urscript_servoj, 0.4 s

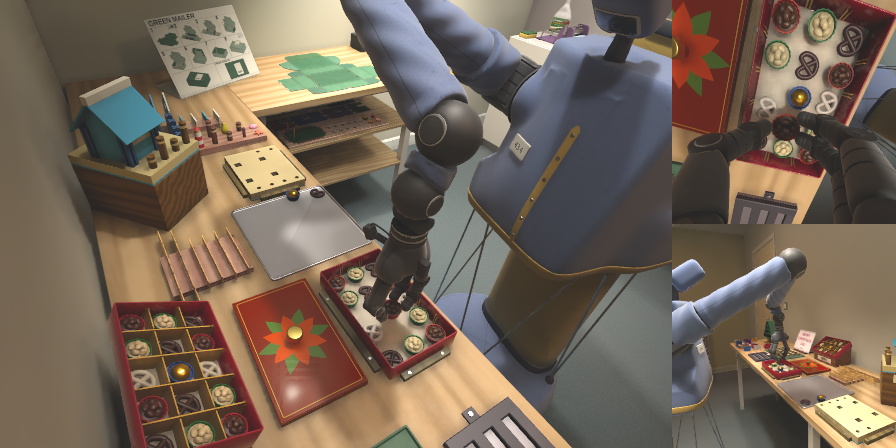R joints 121 1 -107 109 -65 24 -6, 581 197 76, 0 0 -100, -91 -42 0, 30, tips 0 -27 176, 15 26 178, -15 26 178. Torso joints 499. Base. Camera 855 599 674, -26 -71 -65, -95 31 5
servoj([2.1070, 0.0231, -1.8698, 1.9049, -1.1289, 0.4113, -0.1090])
rq_move(204)
set_thumb([0.000, -0.027, 0.176])
set_index([0.015, 0.026, 0.178])
set_middle([-0.015, 0.026, 0.178])
set_torso([0.499])
set_base([0.000, 0.000, 0.0000])

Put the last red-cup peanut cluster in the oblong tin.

servoj([2.1034, -0.0058, -1.8561, 1.8860, -1.1249, 0.4175, -0.0954])
rq_move(228)
set_thumb([0.000, -0.021, 0.175])
set_index([0.015, 0.021, 0.176])
set_middle([-0.015, 0.021, 0.177])
set_torso([0.498])
set_base([0.000, 0.000, -0.0003])
